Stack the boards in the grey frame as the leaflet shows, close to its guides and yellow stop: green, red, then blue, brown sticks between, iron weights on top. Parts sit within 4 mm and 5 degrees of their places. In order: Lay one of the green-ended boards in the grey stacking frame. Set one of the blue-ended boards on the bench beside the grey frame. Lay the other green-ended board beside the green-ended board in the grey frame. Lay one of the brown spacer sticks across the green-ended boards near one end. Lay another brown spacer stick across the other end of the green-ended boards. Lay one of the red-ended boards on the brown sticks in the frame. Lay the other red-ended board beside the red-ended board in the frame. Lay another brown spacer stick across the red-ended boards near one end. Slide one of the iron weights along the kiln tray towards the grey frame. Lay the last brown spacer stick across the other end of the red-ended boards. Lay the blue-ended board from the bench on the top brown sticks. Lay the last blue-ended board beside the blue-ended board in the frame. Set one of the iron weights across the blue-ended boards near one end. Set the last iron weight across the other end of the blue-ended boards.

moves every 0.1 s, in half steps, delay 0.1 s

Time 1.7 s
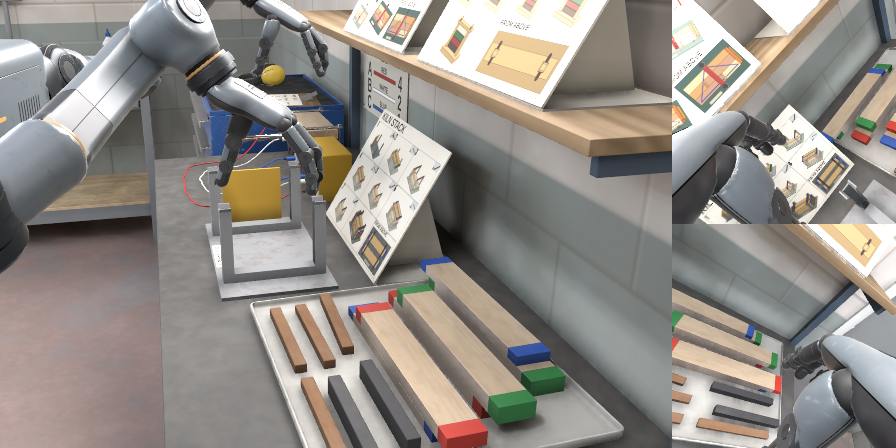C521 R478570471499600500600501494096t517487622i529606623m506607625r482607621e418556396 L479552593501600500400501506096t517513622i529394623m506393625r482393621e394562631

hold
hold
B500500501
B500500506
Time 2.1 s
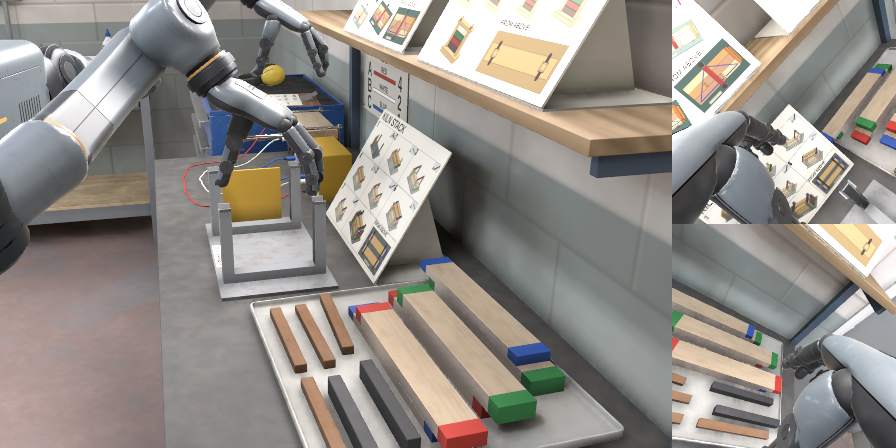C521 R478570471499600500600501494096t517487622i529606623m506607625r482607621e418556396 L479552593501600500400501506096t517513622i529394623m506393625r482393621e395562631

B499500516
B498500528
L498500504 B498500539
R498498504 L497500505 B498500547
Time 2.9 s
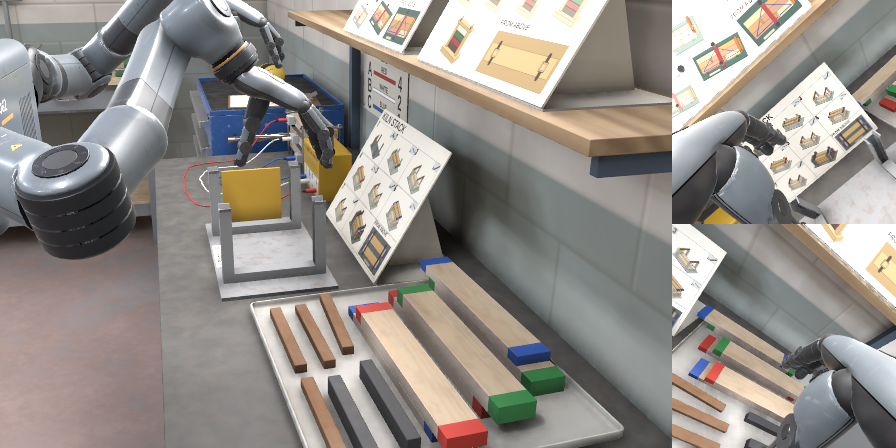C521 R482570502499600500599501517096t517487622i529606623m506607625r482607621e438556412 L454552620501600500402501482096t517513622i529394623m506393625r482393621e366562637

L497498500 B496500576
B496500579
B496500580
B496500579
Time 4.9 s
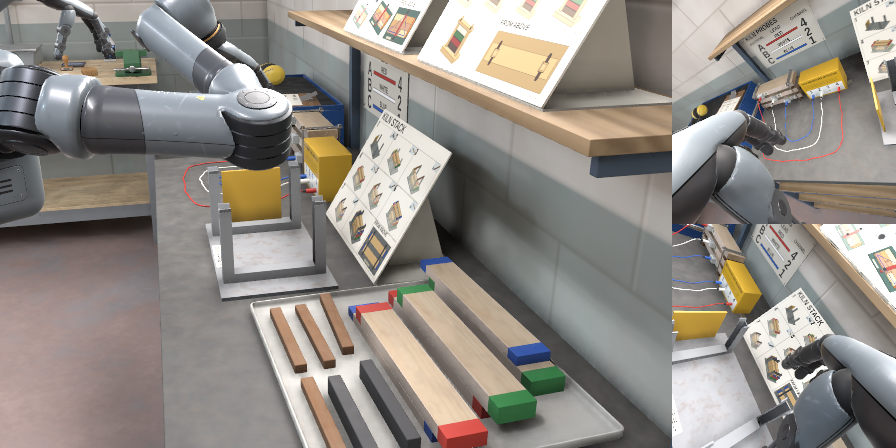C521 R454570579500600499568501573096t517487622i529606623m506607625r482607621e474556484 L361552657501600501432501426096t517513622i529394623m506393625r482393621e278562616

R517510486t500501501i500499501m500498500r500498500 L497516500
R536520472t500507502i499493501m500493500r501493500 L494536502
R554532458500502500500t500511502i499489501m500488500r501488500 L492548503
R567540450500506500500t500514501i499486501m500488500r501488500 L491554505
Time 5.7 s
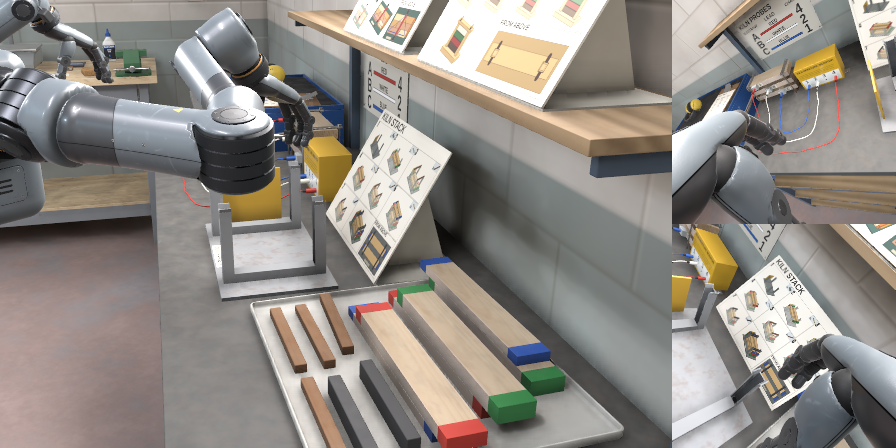C521 R478584561499600500575501567070t517505624i527590625m506592625r484590621e469556455 L358572659501600501432501426096t517513622i529394623m506393625r482393621e273575608

R573546441499514498500t500514499i499493500m500495500e470462432 L491558505e495516484
R571548442499514498500t500494500i500503500 L490556503e487528474
R570548440500514500500t500495500i500502500 L489550506
R572548439502514499500 L494540505
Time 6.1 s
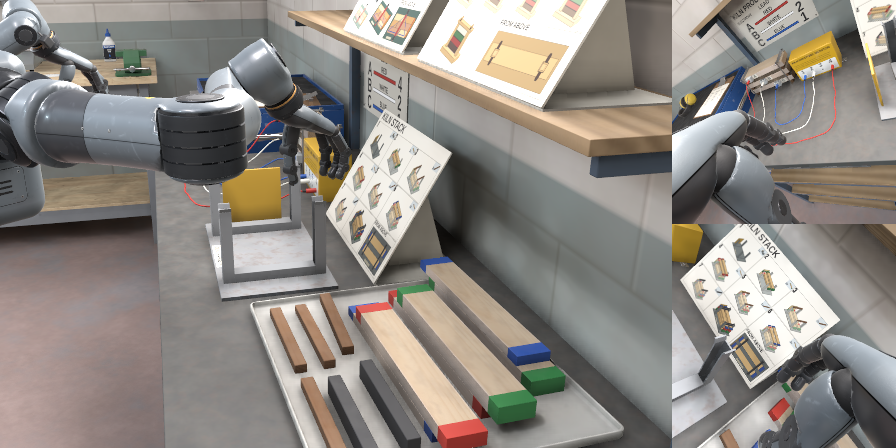C521 R492594549500600499580501559059t517511624i527586625m506588625r484588621e464550445 L356583660500600501432501427096t517513622i529394623m506393625r482393621e271580604

R570550440502514499500 L496524501
R568548441500514500500
R572550439500514500500 L500500500
R572552439500514500500
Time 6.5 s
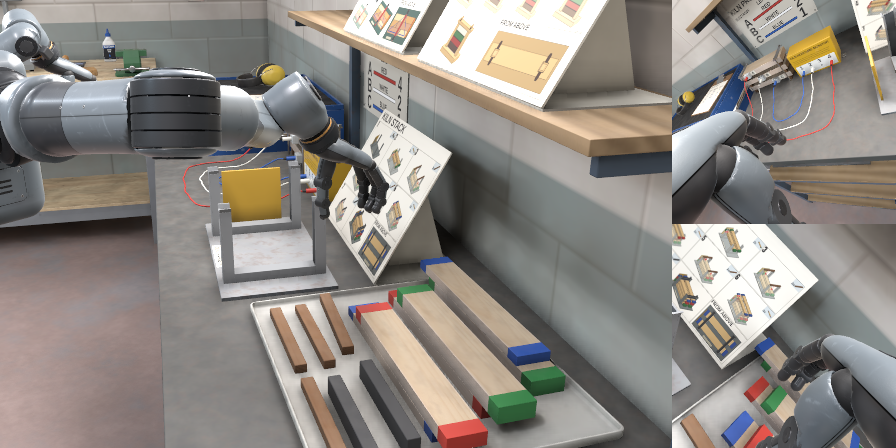C521 R509606534500600500587500550065t517506624i527587625m506588625r484588621e457540437 L355587660500600501432501427096t517513622i529394623m506393625r482393621e270583601

R570552440500514500500
R569550439499514498500
R567550440499514498500
R567552440502514499500
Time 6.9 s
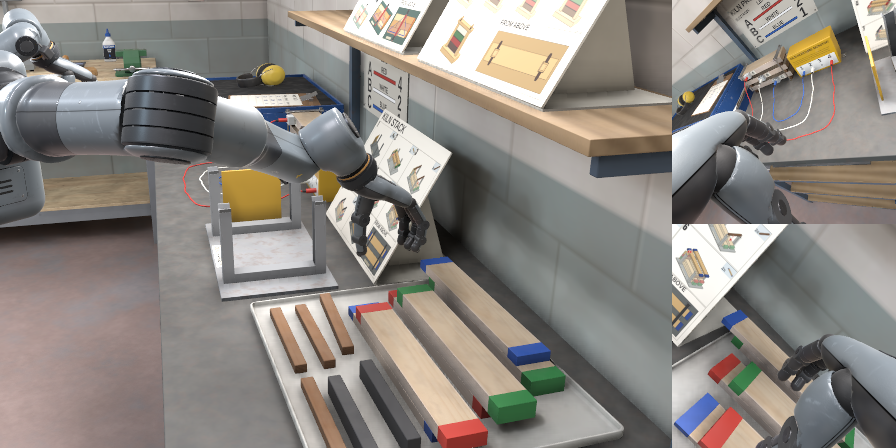C521 R525617521500600500592501540065t517506624i527587625m506588625r484588621e457543436 L355587660500600501432501426096t517513622i529394623m506393625r482393621e270583601

R569552439502514499500
R569552439500514500500
R567550443499512498500
R562548446499510498500
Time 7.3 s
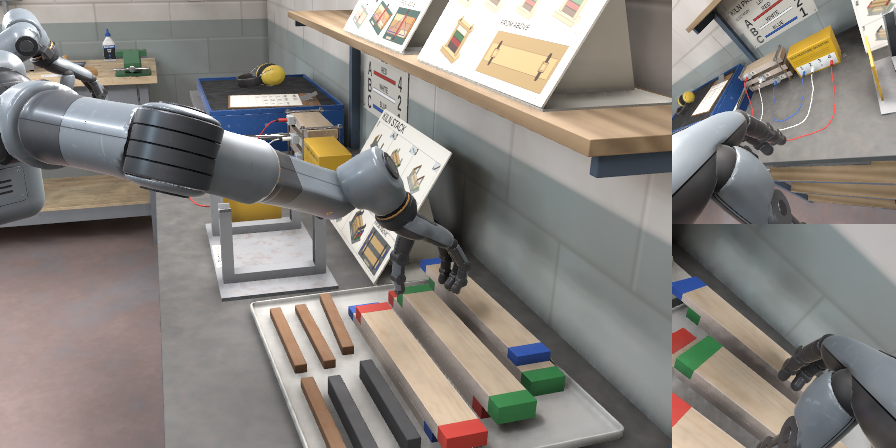C521 R540629507499600500595501531065t517506624i527587625m506588625r484588621e457553436 L355587660500600501432501426096t517513622i529394623m506393625r482393621e270583601

R550538456
R537526469
R518512484500502497500
hold
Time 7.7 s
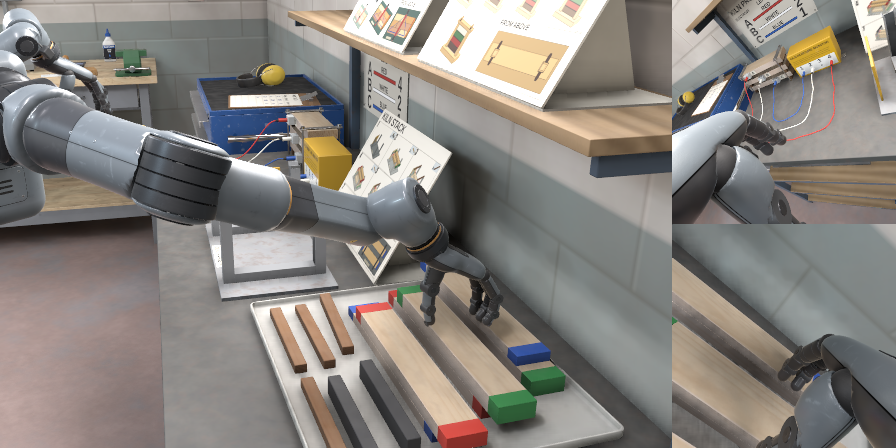C521 R548635500500600500596500528065t517506624i527587625m506588625r484588621e458559437 L355587660500600501432501426096t517513622i529394623m506393625r482393621e270583601

hold
hold
R502508499
R503516498498500501500
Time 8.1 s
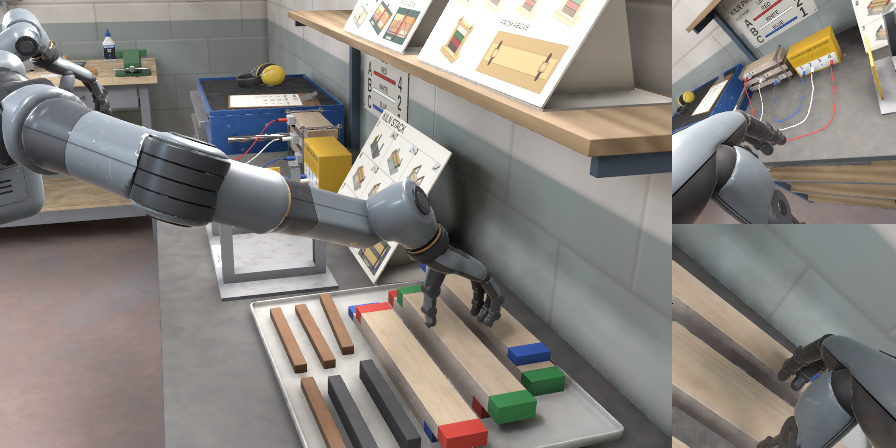C521 R548636500500600500596500528065t517506624i527587625m506588625r484588621e458560437 L355587660500600501432501426096t517513622i529394623m506393625r482393621e270583601

R500524497
R500530497
R502530499
R500528500
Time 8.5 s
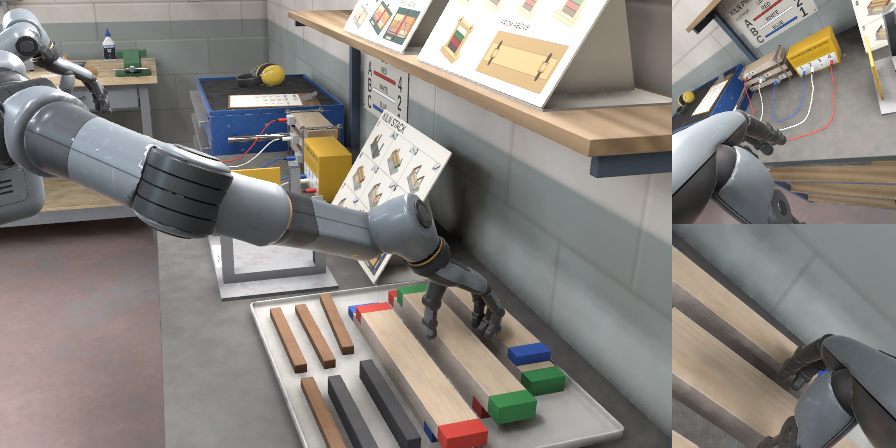C521 R548642499500600499596501528065t517506624i527587625m506588625r484588621e458564438 L355587660500600501432501426096t517513622i529394623m506393625r482393621e270583601

R500520500
R500514500
R500508500
hold
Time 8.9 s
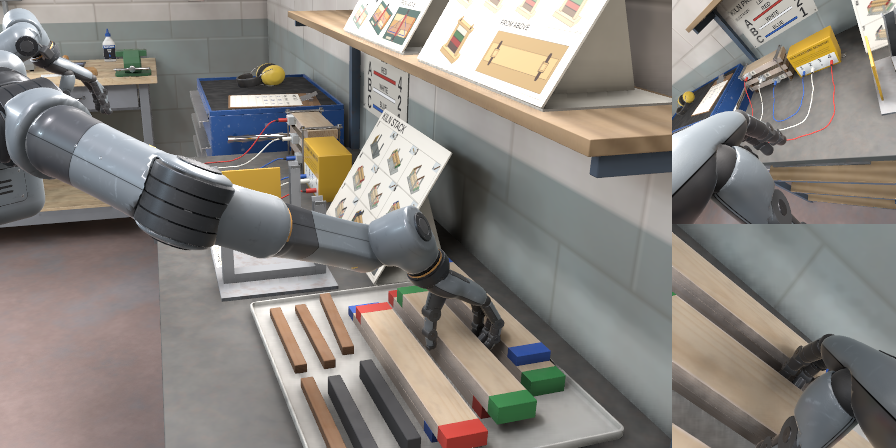C521 R548645499500600499596500528065t517506624i527587625m506588625r484588621e458566439 L355587660500600501432501426096t517513622i529394623m506393625r482393621e270583601

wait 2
Rt500504500i500496500m500495500r500495500
hold
R500502500i500496500m500495500
Rt500503500i500496500m500499500r500495500
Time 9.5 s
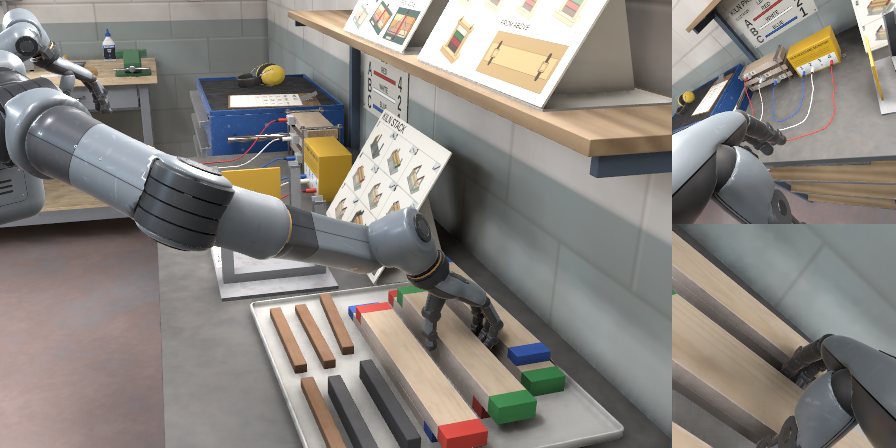C521 R548645499500600499596500528059t517509624i527584625m506584625r484584621e458567439 L355587660500600501432501426096t517513622i529394623m506393625r482393621e270583601

Rt500503500i500496500m500501500r500495500
Rt500503500i500500499m500501500r500499500
Rt500506500i500497500m500497500r500499500
R499496498t501522497i499488499m500492499r500497499
R499478498t503536491i498479497m500488497r500495499
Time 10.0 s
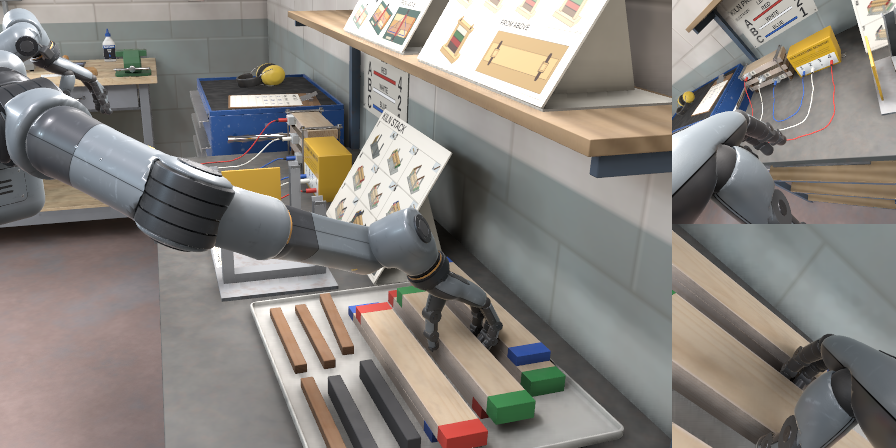C521 R548646499500600499596500528055t517511624i527583625m506583625r484582621e458567439 L355587660500600501432501426096t517513622i529394623m506393625r482393621e270583601

R498456501t503540489i498477496m500488497r500493499
R493428511t503542488i498474495m500485497e503444490
R482408519
R467400533
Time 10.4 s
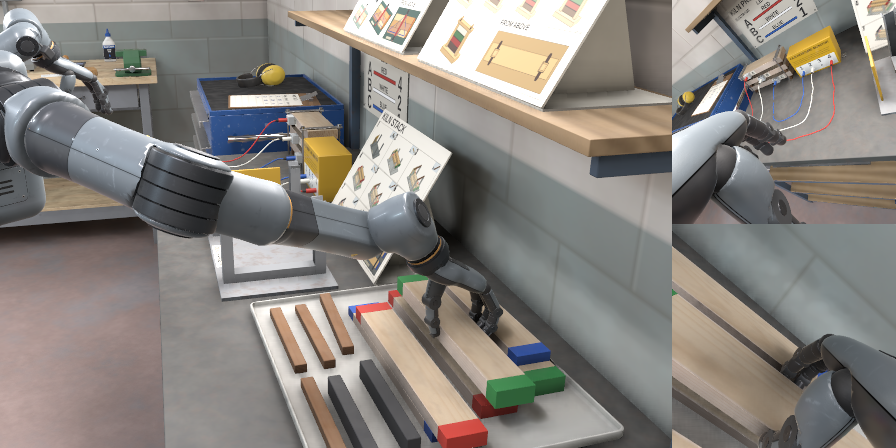C521 R548637500500600499596500528052t517513624i527581625m506582624r484581621e458560437 L355587660500600501432501426096t517513622i529394623m506393625r482393621e270583601

R453408547498502501500t504542487
R444422559
R439434565
R434444572
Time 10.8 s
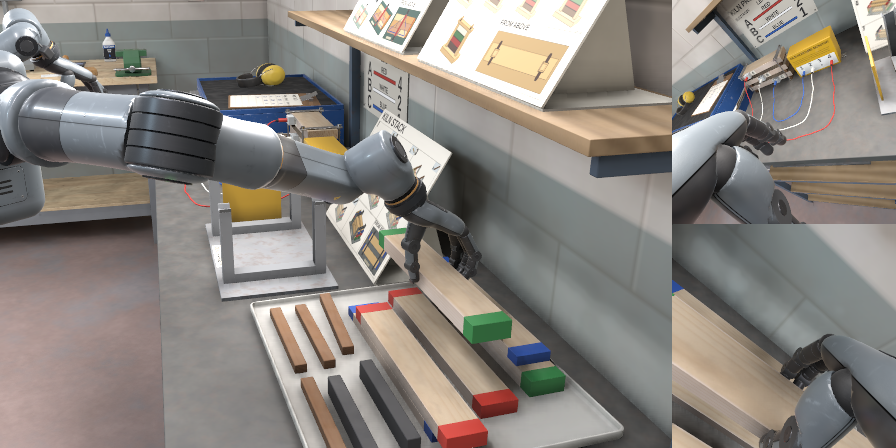C521 R538618509500600499596500527052t516513624i527581625m506581625r484581621e457546436 L355587660500600501432501426096t517513622i529394623m506393625r482393621e270583601

R431450574
R429458575
R428462577500502500500
R429472578
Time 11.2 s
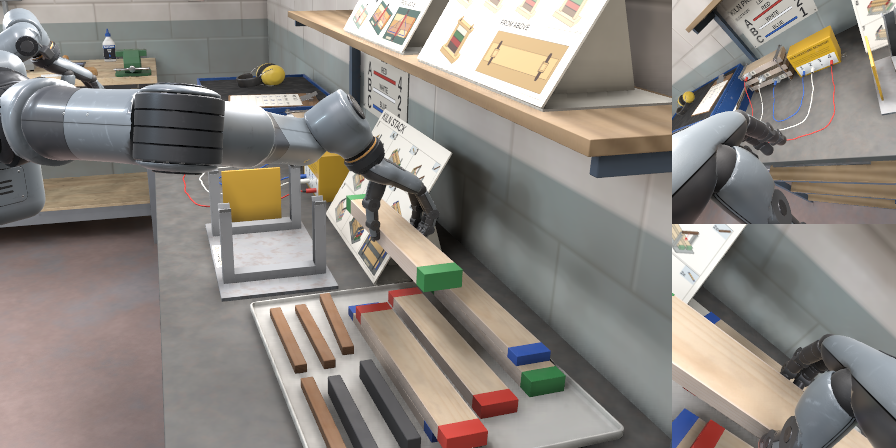C521 R523607526500600499596500527052t516513624i527581625m506581625r484581621e459546438 L355587660500600501432501426096t517513622i529394623m506393625r482393621e270583601

R426478581
R426482583501500502500e529548553
R427486582
R426490583
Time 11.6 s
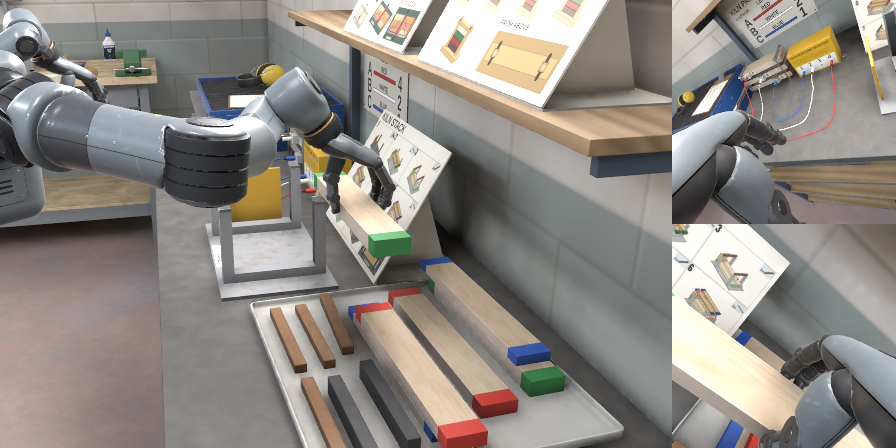C521 R506602546500600499597500525052t516513624i527581625m506581625r484581621e466560451 L355587660500600501432501426096t517513622i529394623m506393625r482393621e270582601

R427496582t506542487
R426498583500500500500
R427500582
R427500582
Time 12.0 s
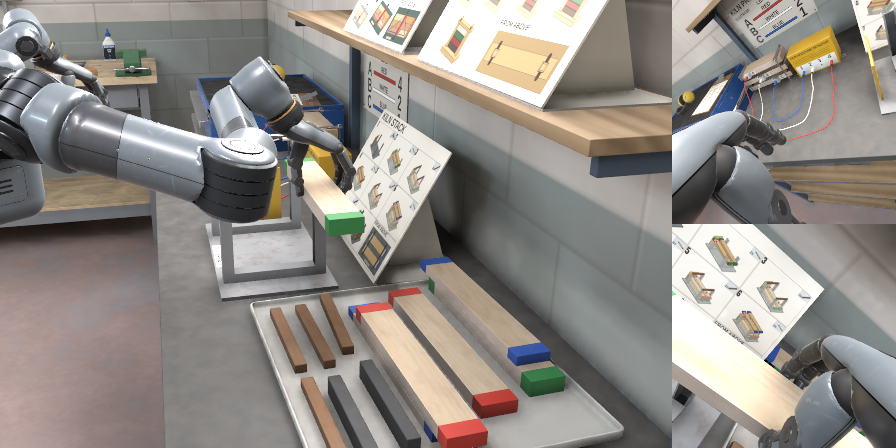C521 R489602564500600499597500525052t518513624i527581625m506581625r484581621e470571471 L355587660500600501432501426096t517513622i529394623m506393625r482393621e270583601

R427502582501500502500e501522596
R426504581e494518596
R426504581e486516599
R428504579e479512597
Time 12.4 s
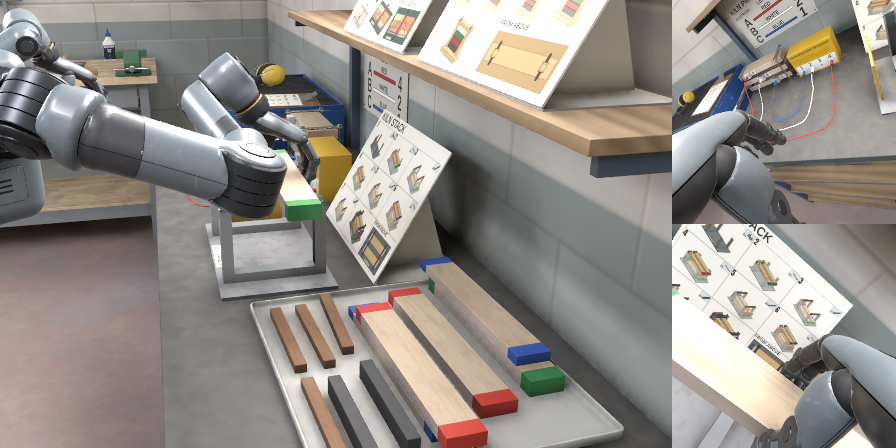C521 R475602580500600499597501525052t518513624i527581625m506581625r484581621e470575487 L355587660500600501432501426096t517513622i529394623m506393625r482393621e270582601

R429504581502502499500e474506597
R426506581e468502596
R431506574e465500585
R444504561
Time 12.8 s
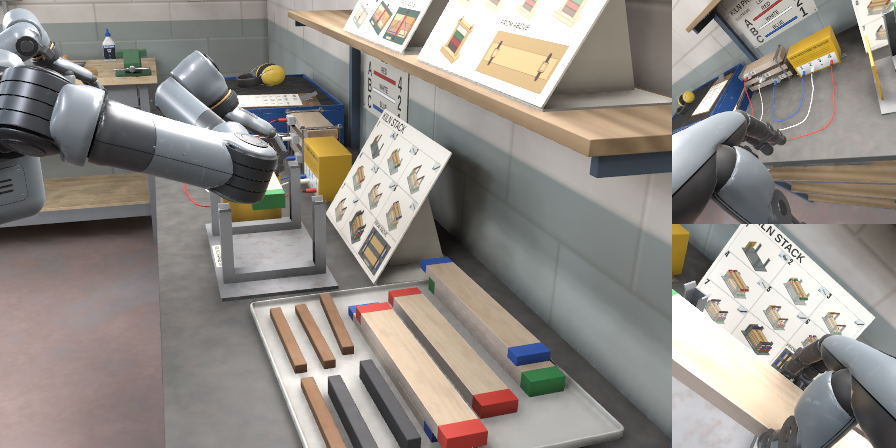C521 R457604601500600499597500524052t518513624i527581625m506581625r484581621e462576514 L355587660500600501432501426096t517513622i529394623m506393625r482393621e270583601

R460500544
R480500520t503542487
R495498504501500502500
hold
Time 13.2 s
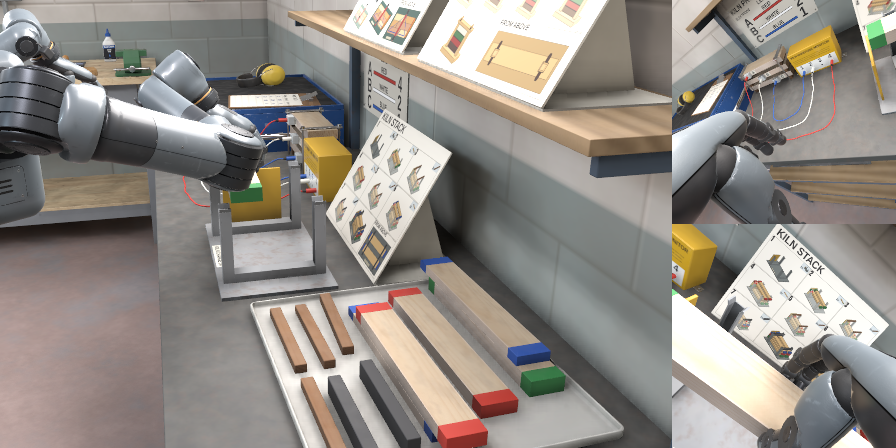C521 R450605609500600499597500524052t518513624i527581625m506581625r484581621e459576520 L355587661500600501432501426096t517513622i529394623m506393625r482393621e270583601

hold
R504510499501498502500
R509526498503496500500
R506546498503498500500
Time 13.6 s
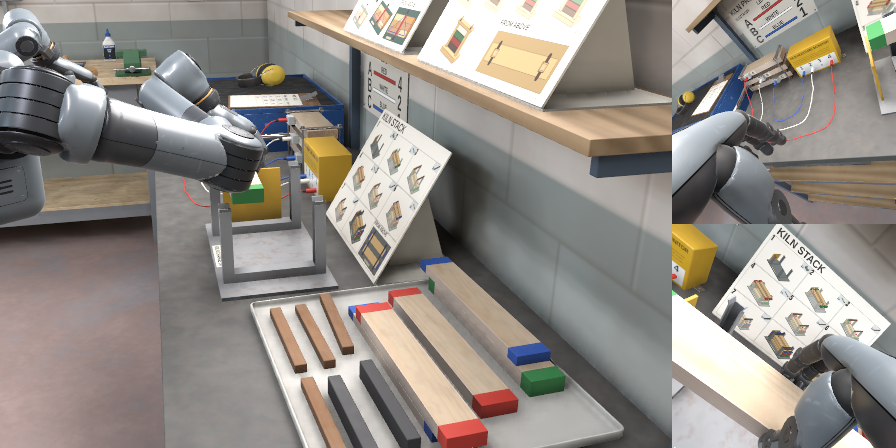C521 R451606609499600499597501524052t517513624i527581625m506581625r484581621e459577519 L355587660500600501432501426096t517513622i529394623m506393625r482393621e270583601

R503562498
R502578499e494522489
R500586500e491524489
R500588500e488528491
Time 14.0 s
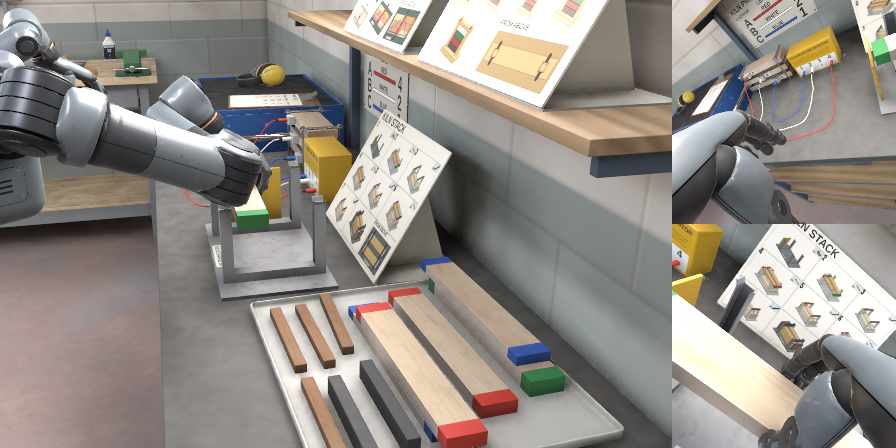C521 R452620609499600501597501525052t517513624i527581625m506581625r484581621e458581516 L355587660500600501432501426096t517513622i529394623m506393625r482393621e270583601

R497584500e488526494
R498572501
R498558504
R497542502
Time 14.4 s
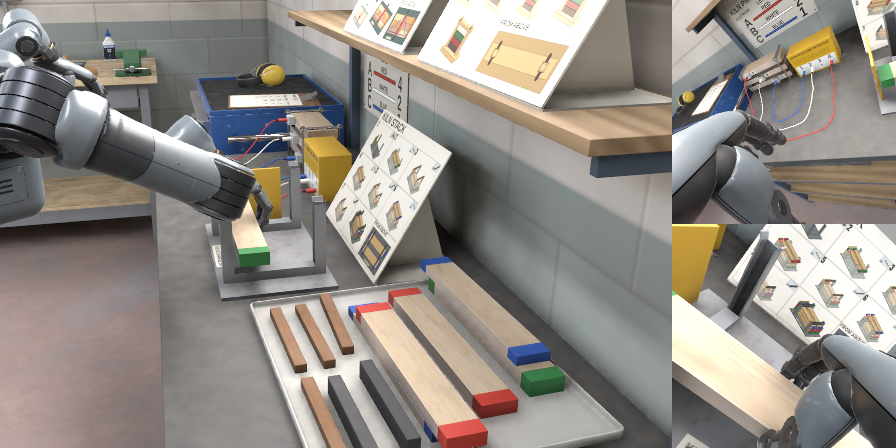C521 R452640609499600500597501525052t517513624i527581625m506581625r484581621e454588515 L355587660500600501432501426096t517513622i529394623m506393625r482393621e270583601

R498526501
R502512499500500500500
hold
hold
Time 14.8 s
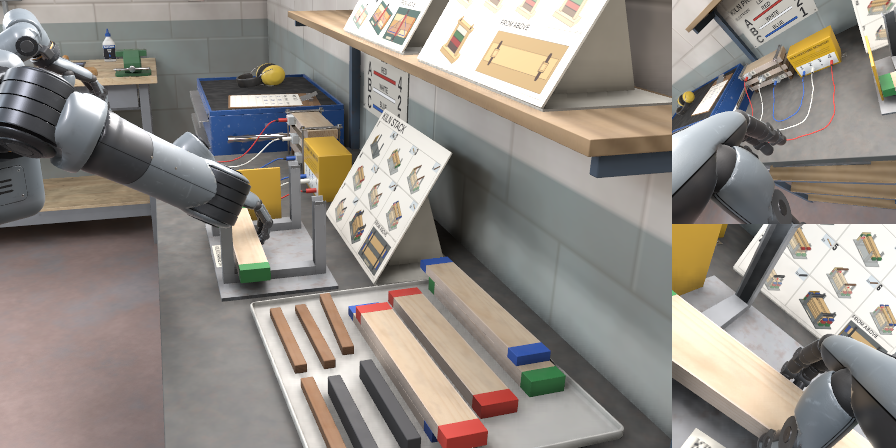C521 R451645609499600500597501525052t517513624i527581625m506581625r484581621e453590515 L355587660500600501432501426096t517513622i529394623m506393625r482393621e270583601

Rt501522497i499487499m500493499r500497500
Rt500501500i500499500m500499500r500499500
R500498500t500499500i500501500m500501500r500501500
R500496500t500499500i500502500m500502500r500502500
Rt500499500i500502500m500503500r500503500
R500494500t500499500i500503500m500503500r500503500
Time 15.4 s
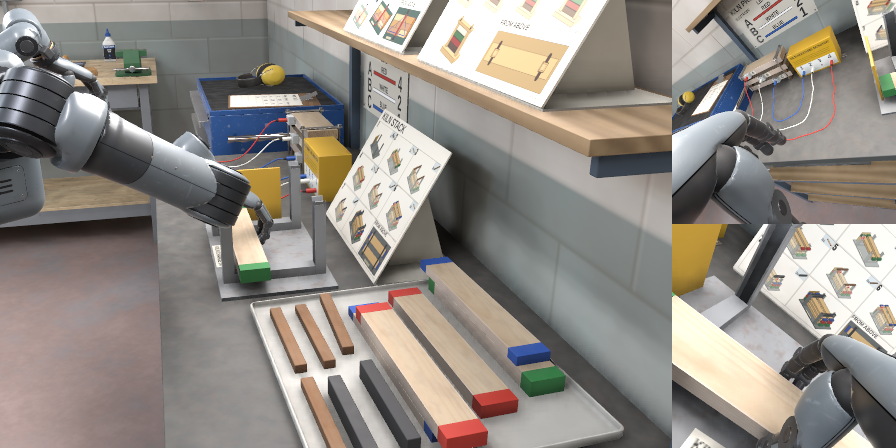C521 R451645609499600500597501525056t517510624i527582625m506582625r484582621e453589515 L355587660500600501432501426096t517513622i529394623m506393625r482393621e270583601

R499480498t500492499i501508500m500508500r499508500
R502462499i501508500m500508500r499508500
R512436496t500495500i500505500m500505500r500505500
R521416491t500499500i500500499m500500499r500501500e525468493
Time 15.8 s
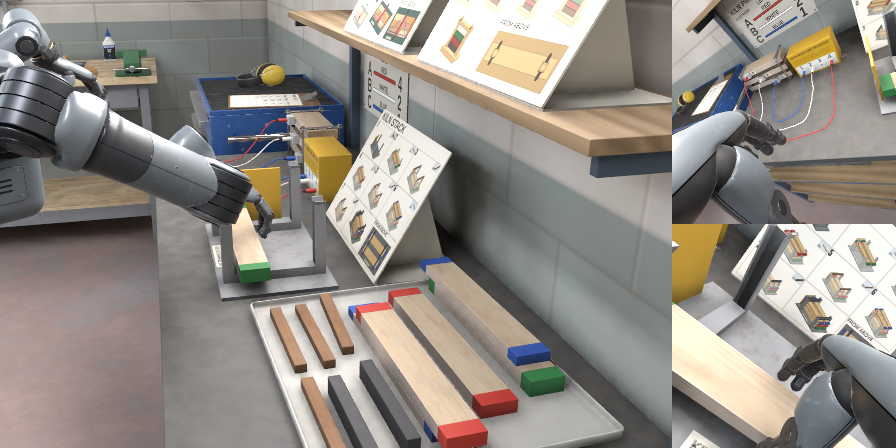C521 R452639609499600501597501525071t517503623i528590625m506590625r484590621e455587515 L355587660500600501432501426096t517513622i529394623m506393625r482393621e270583601

R541412481i500499500m500499500e535460480
R557420473t500501500i500499500m500499500
R571428467t500501500
R579436464
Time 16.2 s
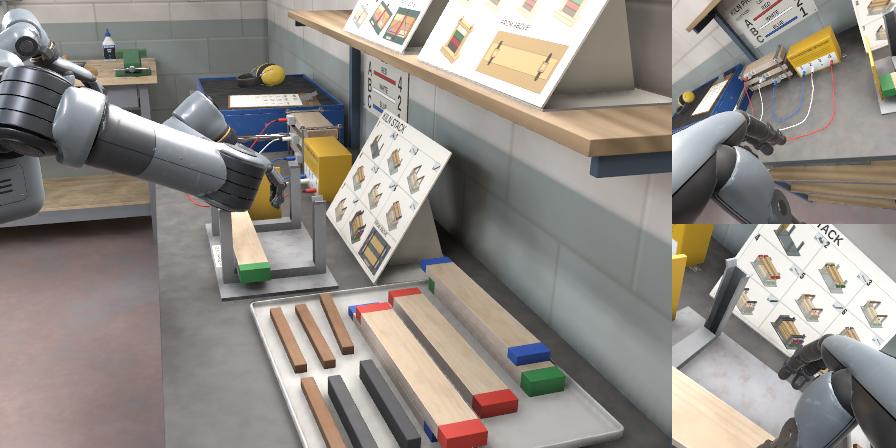C521 R462620605499600501597501525070t517503623i527590625m506590625r484590621e463579509 L355587660500600501432501426096t517513622i529394623m506393625r482393621e270583601

R582444459
R584450455499498498500e529466447
R584460452e525468445
R586464448e521472443
